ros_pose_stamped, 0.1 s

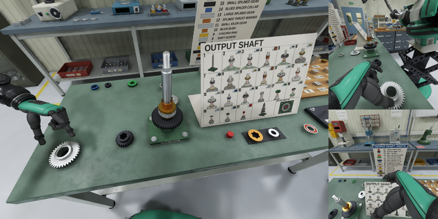R 502 -258 461, 0 61 -79, 100 0 0, 96, tips 15 -12 123, 21 106 124, 4 106 125, -13 107 122, -28 104 102. L 353 385 78, -54 -29 -79, -30 94 -15, 57, tips 15 3 125, 15 -96 125, 6 -43 74, -10 -40 66, -21 -39 59. Base. Camera 192 10 430, 66 9 -75, 11 -99 -3
right_pose: {position: {x: 0.5015, y: -0.2582, z: 0.4611}, orientation: {x: -0.668, y: -0.670, z: -0.231, w: 0.229}}
right_gripper: {position: 0.0960}
right_thumb: {thumb_x: 0.0150, thumb_y: -0.0120, thumb_z: 0.1231}
right_index: {index_x: 0.0211, index_y: 0.1056, index_z: 0.1242}
right_middle: {middle_x: 0.0040, middle_y: 0.1062, middle_z: 0.1253}
right_ring: {ring_x: -0.0125, ring_y: 0.1067, ring_z: 0.1216}
right_little: {little_x: -0.0281, little_y: 0.1044, little_z: 0.1022}
left_pose: {position: {x: 0.3534, y: 0.3850, z: 0.0777}, orientation: {x: 0.119, y: -0.938, z: 0.118, w: 0.303}}
left_gripper: {position: 0.0574}
left_thumb: {thumb_x: 0.0149, thumb_y: 0.0025, thumb_z: 0.1245}
left_index: {index_x: 0.0149, index_y: -0.0963, index_z: 0.1253}
left_middle: {middle_x: 0.0063, middle_y: -0.0433, middle_z: 0.0738}
left_ring: {ring_x: -0.0102, ring_y: -0.0405, ring_z: 0.0658}
left_little: {little_x: -0.0211, little_y: -0.0393, little_z: 0.0593}
base: {forward: 0.0000, left: 0.0000, turn_left: 0.000}

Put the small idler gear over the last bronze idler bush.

right_pose: {position: {x: 0.5017, y: -0.2584, z: 0.4610}, orientation: {x: -0.668, y: -0.670, z: -0.231, w: 0.229}}
right_thumb: {thumb_x: 0.0149, thumb_y: -0.0119, thumb_z: 0.1231}
left_pose: {position: {x: 0.3471, y: 0.3990, z: 0.0542}, orientation: {x: 0.102, y: -0.939, z: 0.109, w: 0.311}}
left_gripper: {position: 0.0580}
left_thumb: {thumb_x: 0.0149, thumb_y: 0.0033, thumb_z: 0.1245}
left_index: {index_x: 0.0149, index_y: -0.0968, index_z: 0.1254}
left_middle: {middle_x: 0.0064, middle_y: -0.0434, middle_z: 0.0735}
left_ring: {ring_x: -0.0104, ring_y: -0.0406, ring_z: 0.0649}
left_little: {little_x: -0.0215, little_y: -0.0393, little_z: 0.0589}
base: {forward: 0.0000, left: 0.0001, turn_left: 0.000}
